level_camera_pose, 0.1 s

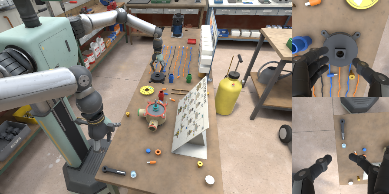R -188 565 374, 1 100 0, 22 0 98, 36, tips 0 -28 145, 23 99 133, 0 26 147, -23 101 131. L 63 744 1221, -1 100 0, -96 -1 26, 51, tips 0 36 145, 23 -34 146, 0 -33 147, -23 -34 146. Base. Camera 857, -3 65 76, 100 5 0
R453641344501600500522500598036t500500500i500500500m500500500r500500500 L516686555499600500404499526051t500500500i500500500m500500500r500500500 B500500500

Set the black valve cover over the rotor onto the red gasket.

Ri500504496m500501500r500502498 L516690558499600500403499524052
